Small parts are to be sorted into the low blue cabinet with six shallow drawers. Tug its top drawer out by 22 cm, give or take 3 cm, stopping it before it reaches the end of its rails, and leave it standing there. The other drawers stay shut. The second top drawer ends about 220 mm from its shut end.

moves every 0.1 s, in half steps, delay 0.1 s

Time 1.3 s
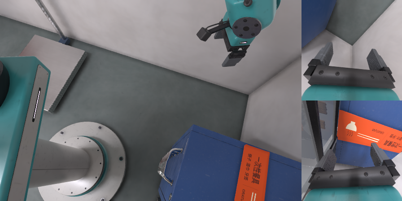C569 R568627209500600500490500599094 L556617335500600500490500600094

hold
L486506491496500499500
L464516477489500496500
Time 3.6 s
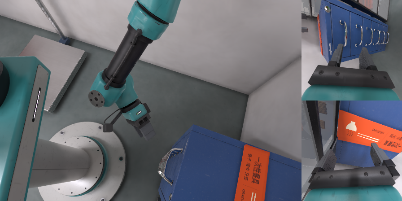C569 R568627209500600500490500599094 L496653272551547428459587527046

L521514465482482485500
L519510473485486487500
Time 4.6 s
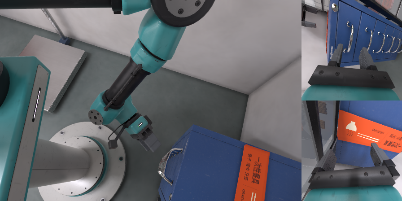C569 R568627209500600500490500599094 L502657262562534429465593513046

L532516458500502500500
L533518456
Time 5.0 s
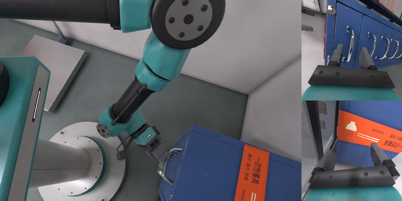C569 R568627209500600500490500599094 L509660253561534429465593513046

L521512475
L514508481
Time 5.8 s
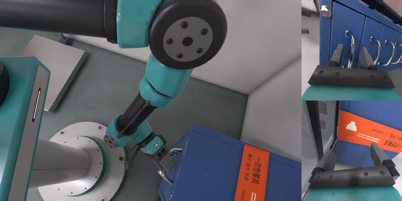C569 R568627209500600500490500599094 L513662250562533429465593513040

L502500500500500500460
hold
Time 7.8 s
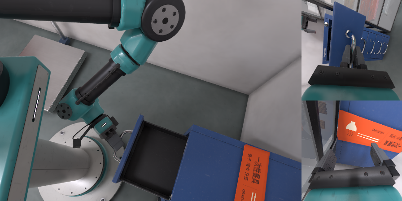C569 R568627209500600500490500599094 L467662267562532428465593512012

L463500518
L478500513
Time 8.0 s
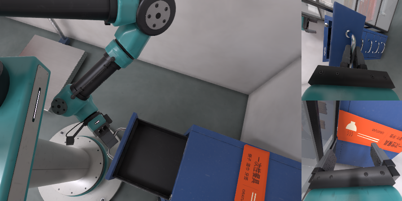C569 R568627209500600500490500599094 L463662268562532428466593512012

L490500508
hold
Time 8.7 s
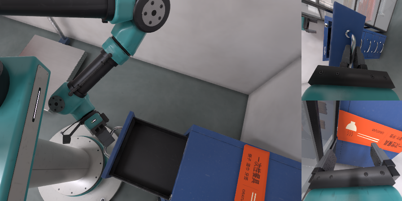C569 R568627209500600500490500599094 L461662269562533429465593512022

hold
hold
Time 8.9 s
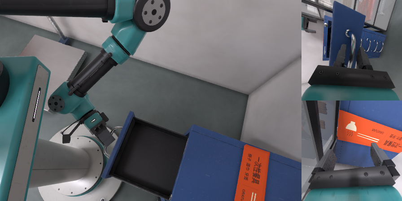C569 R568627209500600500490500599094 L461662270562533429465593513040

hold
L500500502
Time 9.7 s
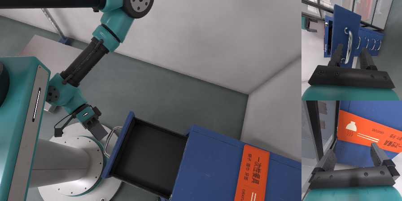C569 R568627209500600500490500599094 L451660276562534429465593514046

L446504508
L460506503
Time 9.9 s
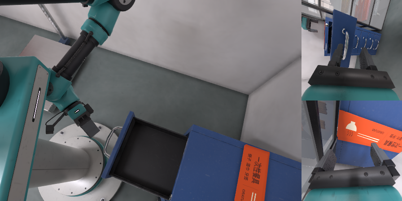C569 R568627209500600500490500599094 L444660278562534429465593513046

L480504500
hold
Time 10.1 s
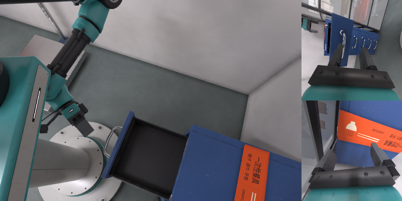C569 R568627209500600500490500599094 L441661278562534429465593513046

hold
hold
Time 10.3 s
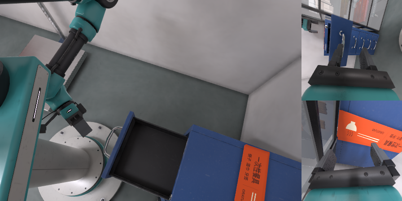C569 R568627209500600500490500600094 L441661278562534429465593513046

hold
L500500500
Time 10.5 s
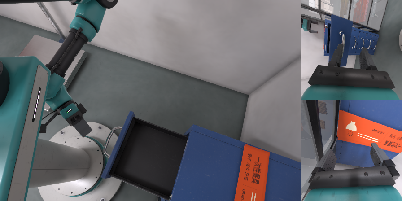C569 R568627209500600500490500599094 L441661278562534429465593514046

hold
hold
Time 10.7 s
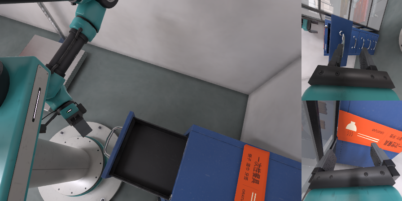C569 R568627209500600500490500599094 L441661278562534429465593514046

hold
hold
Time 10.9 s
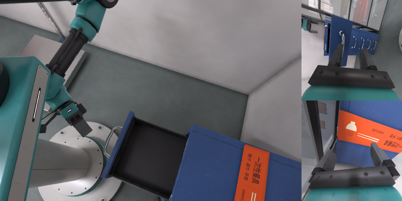C569 R568627209500600500490500599094 L441661278562534429465593514046

hold
hold
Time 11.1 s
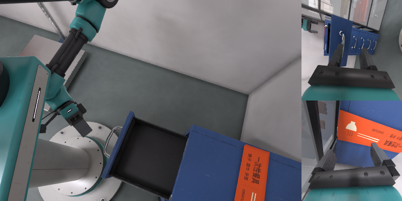C569 R568627209500600500490500599094 L441661278562534429465593514046

done
